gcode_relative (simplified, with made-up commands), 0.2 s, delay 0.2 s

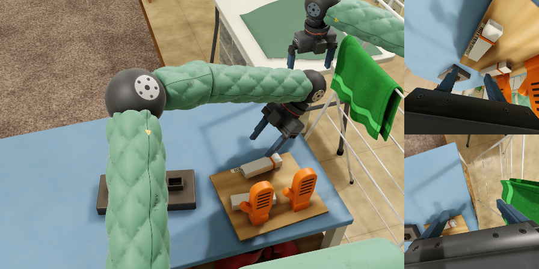R 850 -373 216, -1 0 -100, 0 -100 0, 110. L 674 -168 119, -9 59 -80, -94 -32 -12, 59. Camera -79 183 1010, 68 -16 -72, -25 -97 -2

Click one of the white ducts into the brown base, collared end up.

T1 G91 G1 X0.5 Y1.0 Z-1.0
T2 G91 G1 X2.9 Y-15.5 Z-15.2 A1.3 B2.4 C-2.4 S60.0
